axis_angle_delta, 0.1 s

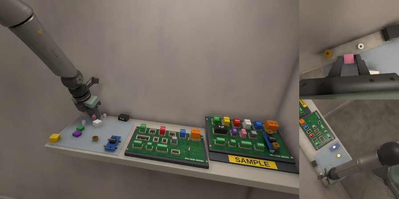R 601 223 19, 42 20 -89, 43 -90 0, 34. Base. Camera 323 -486 401, 61 70 -37, 77 -63 6

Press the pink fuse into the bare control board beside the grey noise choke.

position: 0.0 0.0 0.0; rotation: 0.15 -0.90 0.41 0.1
